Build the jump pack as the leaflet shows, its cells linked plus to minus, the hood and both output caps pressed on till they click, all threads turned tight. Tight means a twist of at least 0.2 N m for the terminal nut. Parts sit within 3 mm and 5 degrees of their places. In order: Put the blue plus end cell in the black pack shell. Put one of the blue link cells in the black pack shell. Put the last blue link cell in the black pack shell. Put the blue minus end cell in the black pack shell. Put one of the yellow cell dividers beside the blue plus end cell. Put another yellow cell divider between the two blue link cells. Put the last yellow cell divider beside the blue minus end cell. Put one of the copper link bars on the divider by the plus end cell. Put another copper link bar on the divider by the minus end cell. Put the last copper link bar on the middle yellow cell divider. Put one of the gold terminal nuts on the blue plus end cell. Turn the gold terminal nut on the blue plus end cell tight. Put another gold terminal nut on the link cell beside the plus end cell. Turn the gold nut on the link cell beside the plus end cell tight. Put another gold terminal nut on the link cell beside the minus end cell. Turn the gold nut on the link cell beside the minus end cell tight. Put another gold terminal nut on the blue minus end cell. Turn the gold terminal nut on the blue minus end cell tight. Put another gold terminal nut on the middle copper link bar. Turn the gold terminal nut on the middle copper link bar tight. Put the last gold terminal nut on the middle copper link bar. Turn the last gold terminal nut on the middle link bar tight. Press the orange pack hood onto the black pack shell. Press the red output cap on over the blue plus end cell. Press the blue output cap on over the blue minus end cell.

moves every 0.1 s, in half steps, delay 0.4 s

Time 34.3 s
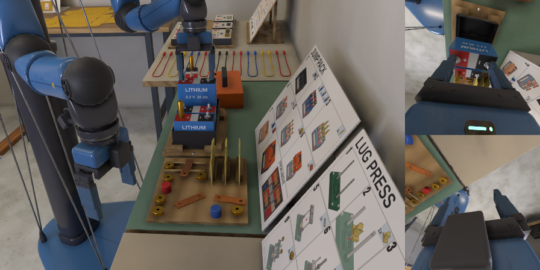C530 R450610385500600500459500409094e399560446 L487599502499599490600500491077e433567561

L498498501
hold
hold
L498510501
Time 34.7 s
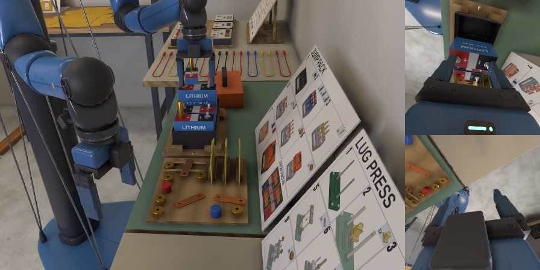C530 R450610385500600500459500409094e399560446 L487604501500600491600499492077e433567561

L498524501
L498532501
L500530500
L498524501
L498516501
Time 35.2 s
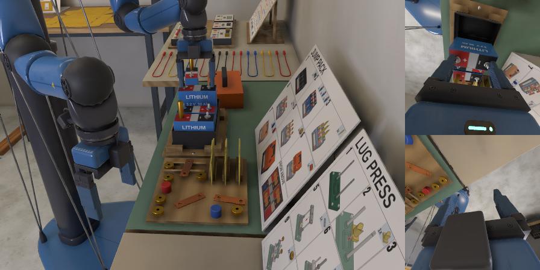C530 R450610385500600500459500409094e399560446 L487604501500600490600499492077e433567561

L498510501
L498506501
hold
hold
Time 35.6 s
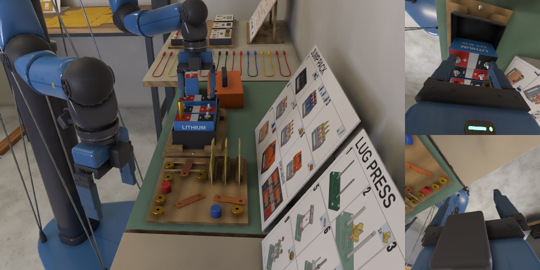C530 R450610385500600500459500409094e399560446 L487613501500600490600499492077e431567562

L498500501502500499511
hold
hold
hold
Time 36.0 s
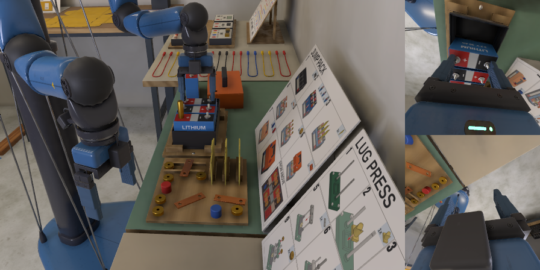C530 R450610385500600500459500409094e399560446 L487615501500600490600500492077e431567562

hold
hold
hold
hold
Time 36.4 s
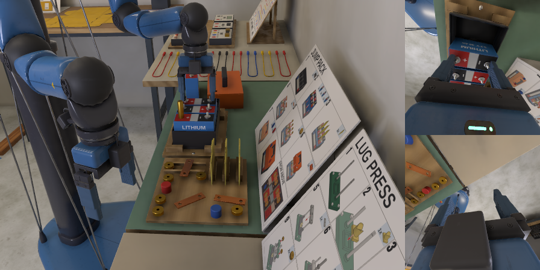C530 R450610385500600500459500409094e399560446 L487615501499600491600500492077e431567562

hold
hold
L503500500
hold
hold
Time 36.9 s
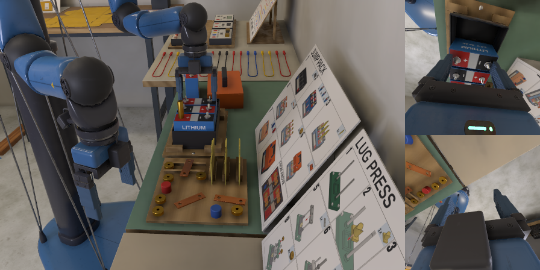C530 R450610385500600500459500409094e399560446 L487615501500600491600499492088e431567562

hold
L500484500
L500470500
L500472500
L500480500
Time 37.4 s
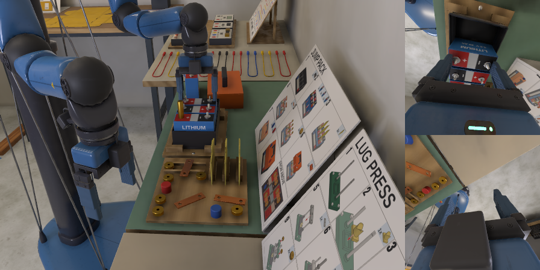C530 R450610385500600500459500409094e399560446 L488615501500600491600499492088e431567562

L498488501
hold
L500500500
hold
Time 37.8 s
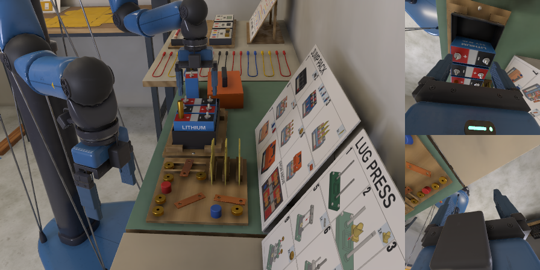C530 R450610385500600500459500409094e399560446 L488610501500600491600499492088e432567562

B500500501
B499496508
B498489522
B497481537
B496475550
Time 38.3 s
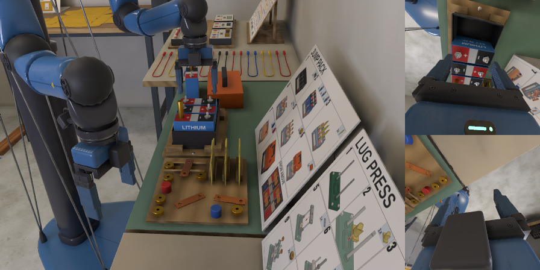C530 R450610385500600500459500409094e399560446 L488609501500600491600499492088e432567561

B495470560
B494467567
B494465569
B495466568
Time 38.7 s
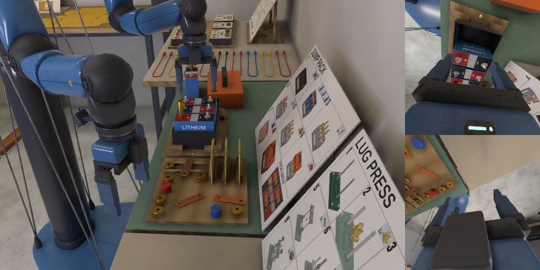C530 R457609387500600500464500407094e402560444 L487609505500600491600499498088e428567561

B496470562
B496475553
B496480541
B497487527
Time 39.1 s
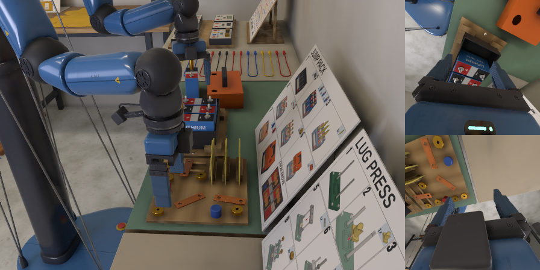C530 R479610393500600500486500401094e412560438 L482609515503600491598499520088e414567558

B499495511
hold
hold
L500500502
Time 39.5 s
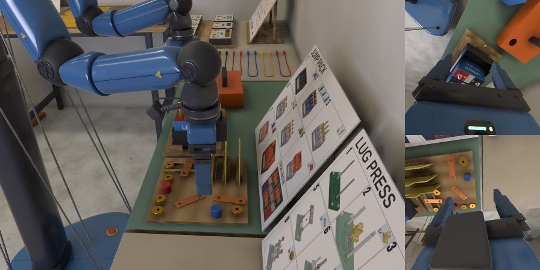C530 R493610400500600500500500400094e421560435 L479609521504600492594499534088e403567554

hold
hold
L500494520500484502504
L502490547500466502500
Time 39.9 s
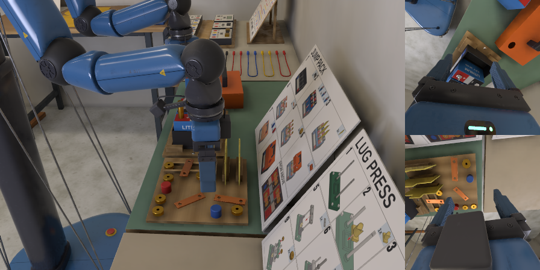C530 R494610402500600500502500400094e422560435 L478609523504600492593499536088e402567553

L503486571503450504500
L504482587503436504500
L504480597503430504500
L502480600503428505500
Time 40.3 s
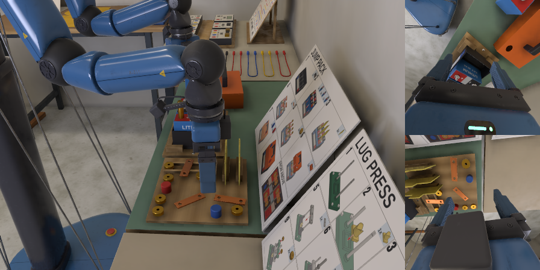C530 R494610401500600500502500400094e422560435 L478609524504600492592500540088e402567554

L504482597503426505500
L503486595505428505500
L504494589505434505500
L502504579503442505500
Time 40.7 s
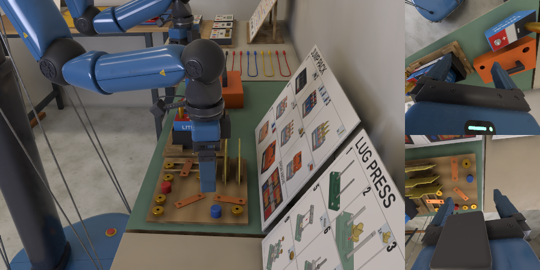C530 R494610402500600500502500400094e422560435 L479604545504600496560501580092e401568557

L500514551503462504500
L501518524502484500500
L500512508502494500500
hold
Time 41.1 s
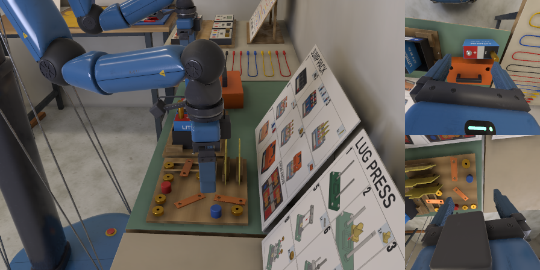C530 R494610401500600500502500400094e422560435 L480602565501600499511501599092e403567561

hold
hold
L504516497498502500500
L505536495
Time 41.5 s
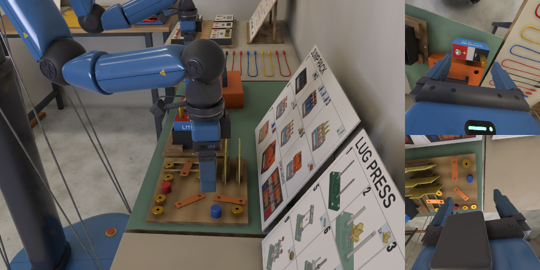C530 R494610402500600500502500400094e422560435 L480605571500600500497500600092e403567562

L504544497
L502544498
L500538498
L498530500
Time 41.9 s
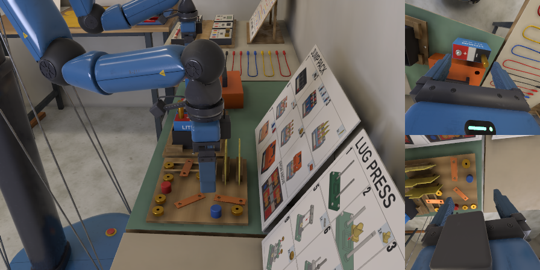C530 R494610402500600500502500400094e422560435 L480608570500600500498500600092e403567562

L498516500
hold
hold
L500500500500502498478
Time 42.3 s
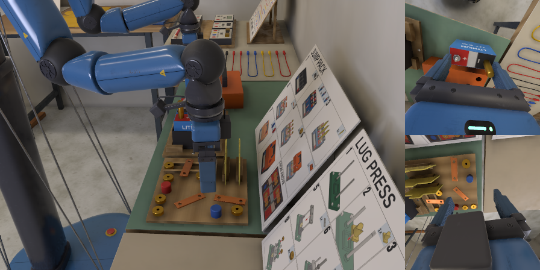C530 R494610402500600500502500400094e422560435 L481617569500600500498500600092e402567562

hold
L500500500500500500500
hold
hold
hold
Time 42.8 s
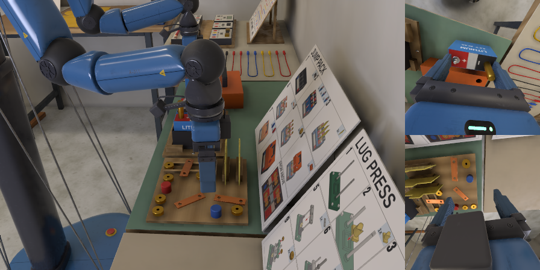C530 R494610402500600500502500400094e422560435 L481618569500600499499501600092e401568562

hold
hold
L497476496500498500500
L494452489500492500500
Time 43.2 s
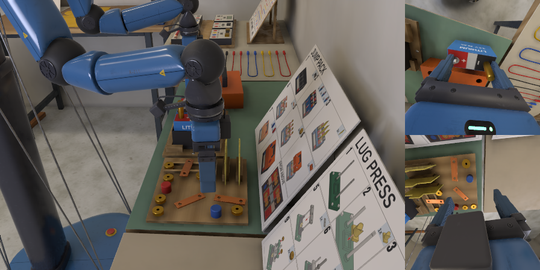C530 R494610402500600500502500400094e422560435 L481619570500600500499500600083e401568562

L490436461500472500500
L482432432500450500500
L486442411500436498500
L498456400500428498500
L513466395500422500500
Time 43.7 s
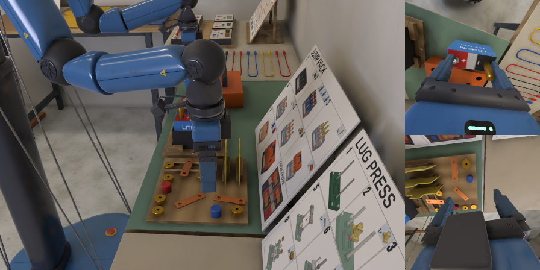C530 R494610402500600500502500400094e422560435 L480613568500600500493500600082e401568561

L525470397498422500500
L532474399498422498500
L535474401500422498500
L531478404500426500500
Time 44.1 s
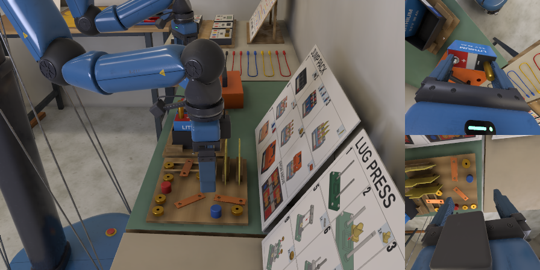C530 R494610401500600500502500400094e422560435 L478602548500600500446500584082e401568558

L525486413498434500500
L514496438498452498500
L505502464500474498500
L501502485500488498500
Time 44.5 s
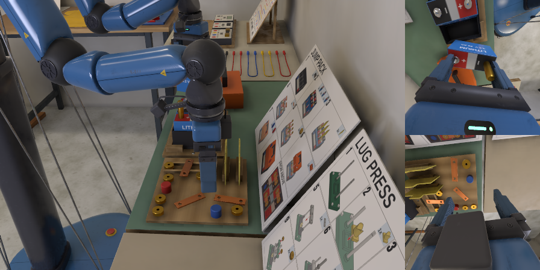C530 R494610402500600500502500400094e422560435 L485598526500600500408500540082e411565551

L502496498
hold
hold
L499504496
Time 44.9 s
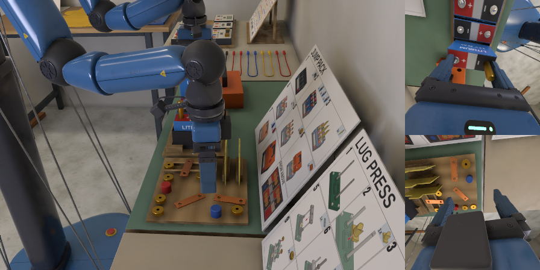C530 R494610401500600500502500400094e422560435 L488599515500600500401500510082e417562546

L499514494502500500500
L497518496
L498514498500500500500
hold
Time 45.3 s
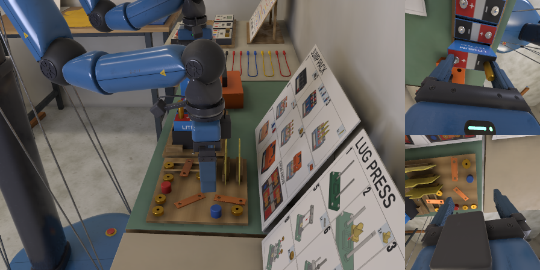C530 R494610402500600500502500400094e422560435 L488599515500600500400500509082e417562546

hold
hold
hold
hold
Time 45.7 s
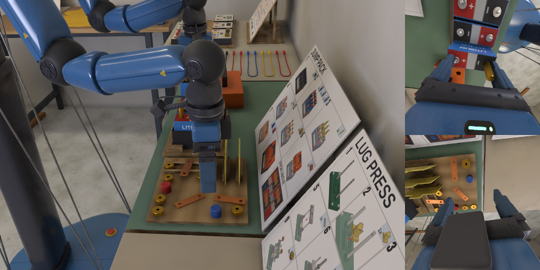C530 R494610401500600500502500400094e422560435 L488604514500600500400500509082e416562546

hold
L500510500
L500526500
L498532500
L498530500
L496524501
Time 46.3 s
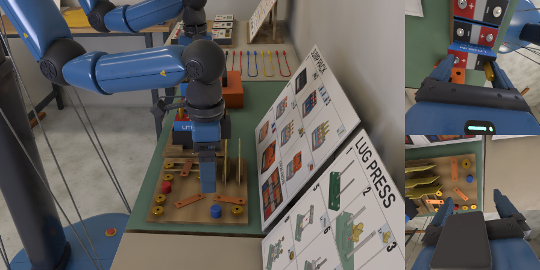C530 R494610401500600500502500400094e422560435 L488604514500600500400500509082e416562546

L498518500
L498510500
L498504500
hold
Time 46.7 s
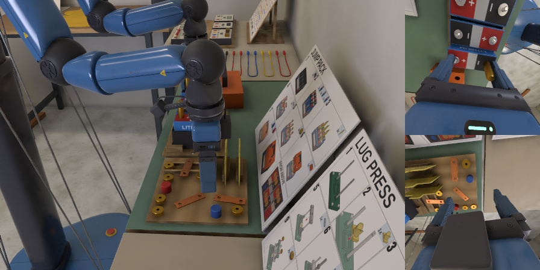C530 R494610402500600500502500400094e422560435 L488611514500600500400500509082e415563546

L500496498
hold
hold
L498500500500500500510
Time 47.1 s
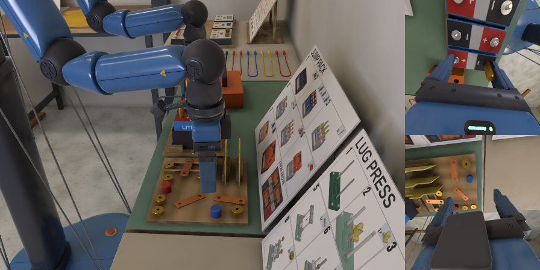C530 R494610402500600500502500400094e422560435 L488615514500600500400500509082e415563546

hold
L500498500
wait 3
L498500500
hold
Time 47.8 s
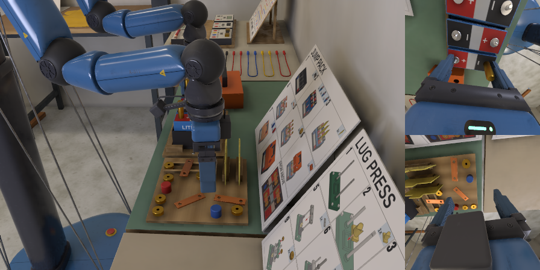C530 R494610402500600500502500400094e422560435 L488615514500600500400500509082e415563546

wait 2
R501500514498518498460 L500476500
R503500532497536496460 L500452502
R502502549497554496460 L509434512496500501500
R502502559495568497500 L518432527492498502500
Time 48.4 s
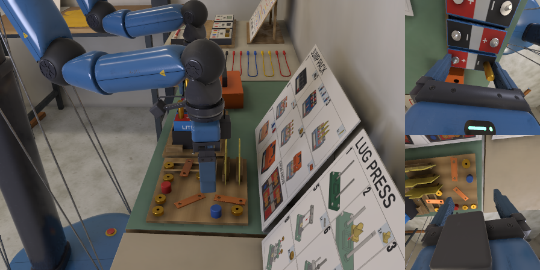C530 R494610402500600500502500400094e422560435 L488615514501600501400500509092e415563546

R506502566495576495460 L535456550488498500500
R506502568494578493460 L552484571484498501460
R504502567495578495467 L559500580480496502460
R504502567495580495500 L559502580480496502460
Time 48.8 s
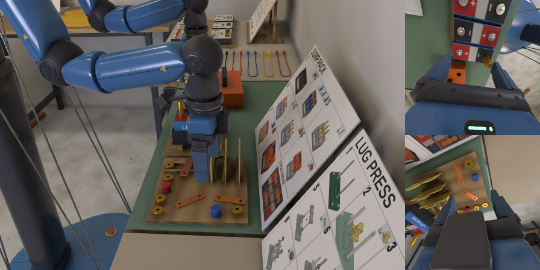C530 R495610409502600497470498405076e420561438 L489604516500600498400501509092e416562546

R504502567495580495500 L559504578480496502500
R501504565495578495500 L559504578480496500462
R502504561495572495500 L557504578480496500500
R501502553497562495500 L557504578482496500500
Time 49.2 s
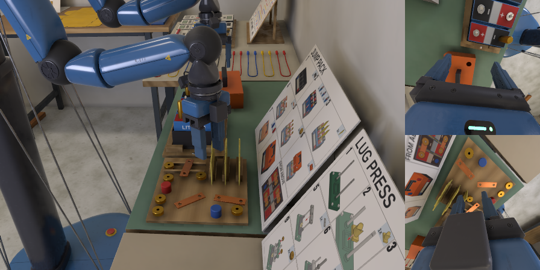C530 R496611424502600491422497438034e417563445 L500600531499599485400500507086e423560552

R502500538497546496500 L554504573482496500500
R501500524498528498500 L548504564484496501500
R500500510500512498500 L534502546490498500500
R498500502502504500500 L520500528494500499500
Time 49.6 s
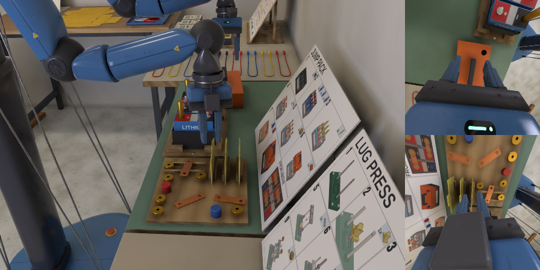C530 R496611438500599486401499489022e417564450 L513602548499595470400500504051e433555561

L509498512
hold
hold
hold
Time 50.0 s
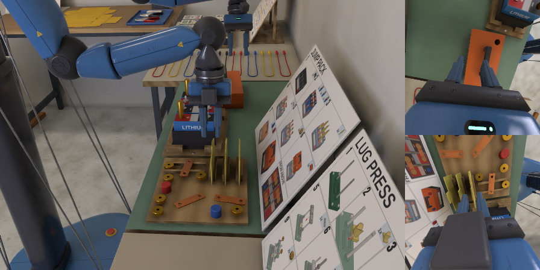C530 R496611443499599485400500508022e418563452 L522603561499592460400500502041e443546570

hold
hold
hold
R500498500
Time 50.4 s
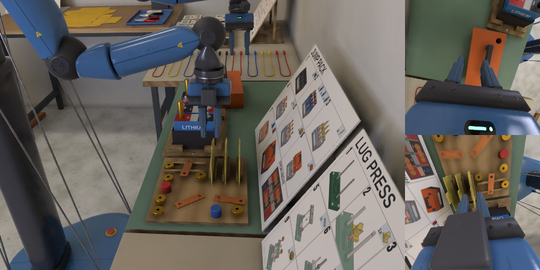C530 R496611442499599486400500508022e418563452 L523602561499591459400500502041e445545571

hold
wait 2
R502520500
R504538497
R501538496498500498500
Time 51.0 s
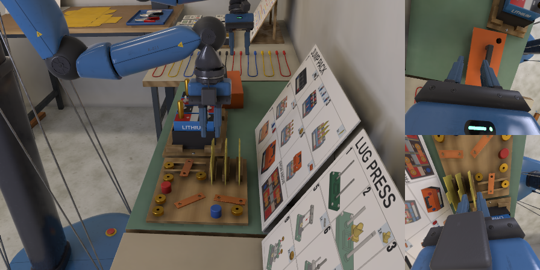C530 R496611442499599486400500508022e418563452 L523602561499591459400500502041e445545571

R500528498
R498516500
hold
hold
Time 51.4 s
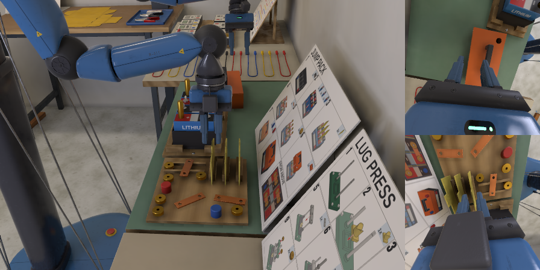C530 R497617442499599485400500508022e418563452 L523602562499591459400500502041e445545571

R500500500500500500479
hold
hold
hold
hold
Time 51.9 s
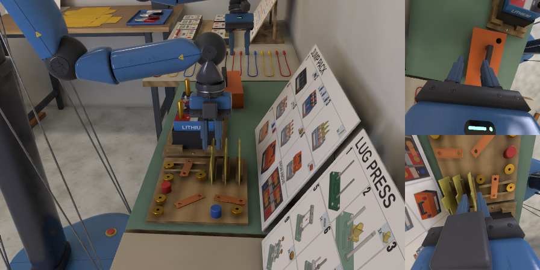C530 R497620442499599484400501508022e417564452 L523602561499591459400500502041e445545571

hold
hold
hold
R498478500
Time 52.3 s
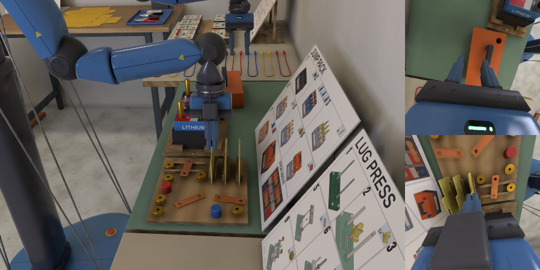C530 R497620442499599484400500508002e417564452 L523602561499591459400500502041e445545571

R498452502500498500500
R498428509500490500500
R498416519500478502500
R496420540500456502500
R497434562500434500500
R499454572500424500500
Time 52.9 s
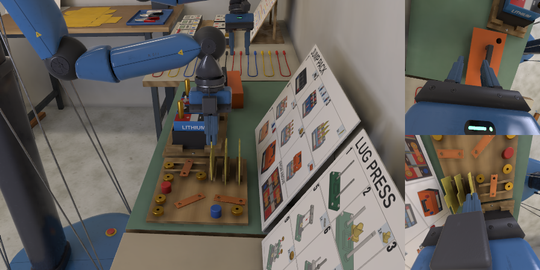C530 R497615442500599484400501508002e417564452 L523602561499591459400500502041e445545571

R501468575500422502500
R499478576500420502500
R495484575500420500500
R486490570500422500500
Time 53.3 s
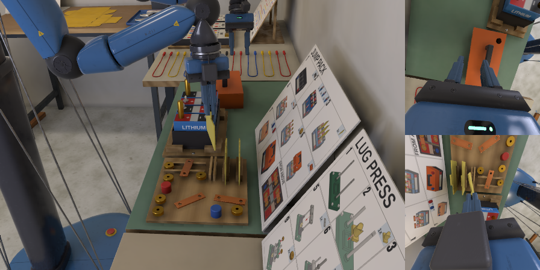C530 R496598450505599485403501476002e417564454 L523602561499591459400500502041e445545571

R475494568500422500500
R466502560500428500500
R459510547500438500500
R468516531500458500500
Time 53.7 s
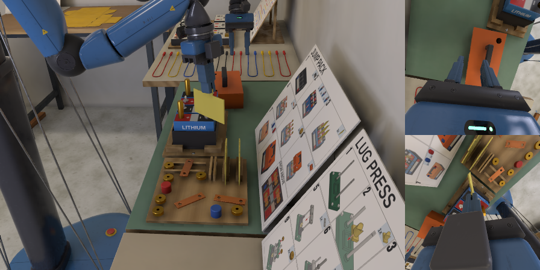C530 R496593465511599489429500430002e416564458 L523602562499591459400500502041e445545571

R482518514500480502500
R493512504
R498504500500498500500
hold
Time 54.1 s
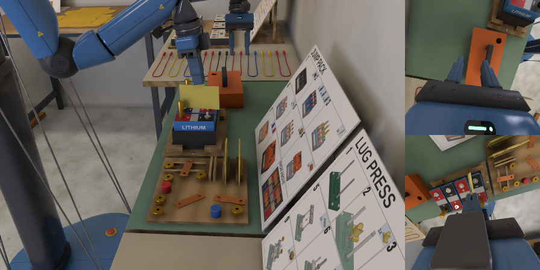C530 R490593479515599496477499403002e409566460 L523602561499591459400500502041e445545571

hold
R500508500502502500500
R500518500
R500520500
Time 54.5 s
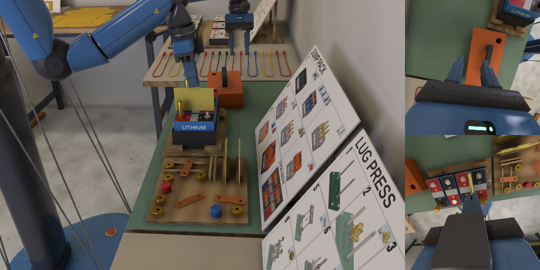C530 R486596482515599498492499400002e407566459 L523602561499591459400500502041e445545571

R500516500
hold
R498502500
hold
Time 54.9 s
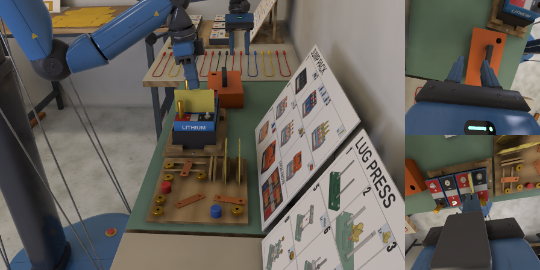C530 R486598482515599499491500400002e406567459 L523602562499591459400500502041e445545571

hold
hold
R500500500
R500508500
R500522500
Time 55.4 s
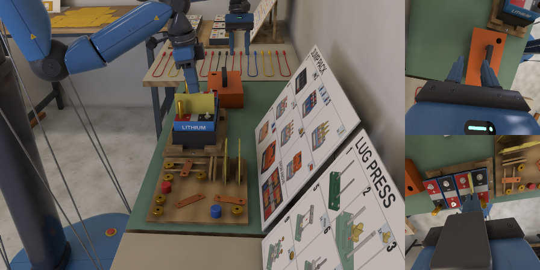C530 R486600482515599499491500400002e405567459 L523602561499591459400500502041e445545571

R500532500
R500534500
R500534500
R500536500
R500532500
